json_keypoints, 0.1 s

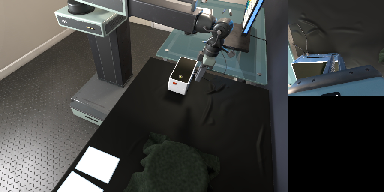R 188 788 124, 6 -11 -99, 98 21 4, 14. Camera 870 798 689, -60 -27 -75, -42 91 1
{"arm": {"points": [181.2, 800.5, 242.7, 171.7, 784.2, 123.0, 205.0, 791.4, 124.2]}}

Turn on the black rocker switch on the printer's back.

{"arm": {"points": [181.6, 799.6, 270.2, 171.7, 784.2, 150.3, 204.9, 791.4, 151.5]}}
